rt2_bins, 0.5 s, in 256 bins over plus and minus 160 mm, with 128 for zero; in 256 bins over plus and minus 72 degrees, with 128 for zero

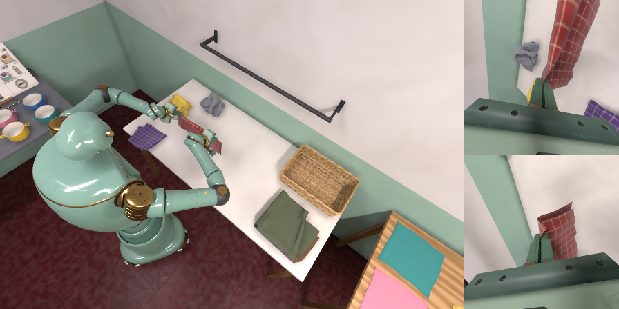R 563 -150 238, 72 0 -69, -69 -1 -72, 2. L 559 133 234, 71 1 -70, -70 0 -71, 2. Base. Camera 32 -638 1288, 42 29 -86, 64 -77 6

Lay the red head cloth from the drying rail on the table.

0 154 128 92 128 129 128 255 154 128 91 128 130 127 255 128 128 128
